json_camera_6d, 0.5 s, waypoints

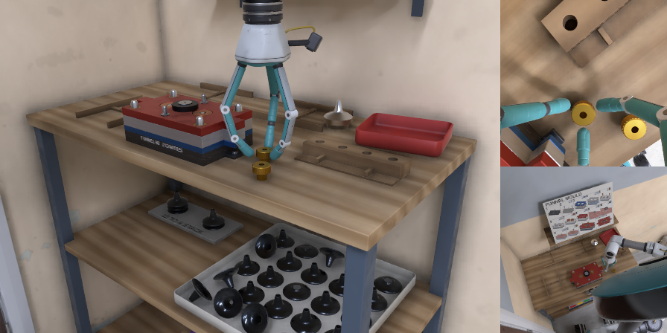R 23 -28 791, 2 92 40, -33 38 -87, 34, tips 0 -25 199, 20 12 199, -20 11 198. Base. Camera 311, -2 -92 -39
{"arm": {"position": [0.023, -0.028, 0.791], "rotation": [0.945, 0.111, -0.307, -0.325, 0.380, -0.866], "gripper": 0.034, "thumb": [0.000, -0.025, 0.199], "index": [0.020, 0.012, 0.199], "middle": [-0.020, 0.011, 0.198]}, "base": [0.000, 0.000, 0.000]}

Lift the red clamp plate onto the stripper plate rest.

{"arm": {"position": [0.020, -0.079, 0.771], "rotation": [0.945, 0.113, -0.309, -0.328, 0.380, -0.865], "gripper": 0.100, "thumb": [0.000, -0.059, 0.200], "index": [0.051, 0.029, 0.200], "middle": [-0.050, 0.029, 0.199]}, "base": [0.000, 0.000, 0.000]}
